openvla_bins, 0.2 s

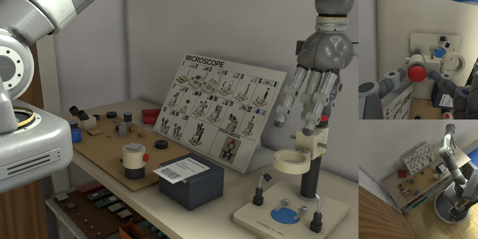R 300 -11 780, -1 94 33, -69 24 -69, 49, tips 0 -38 176, 30 115 165, 0 34 178, -30 114 166. Base. Camera 473, 1 -94 -34

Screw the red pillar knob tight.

128 129 128 129 49 100 79 128 128 128 128 132 125 128 128 128 128 131 126 128 128 128
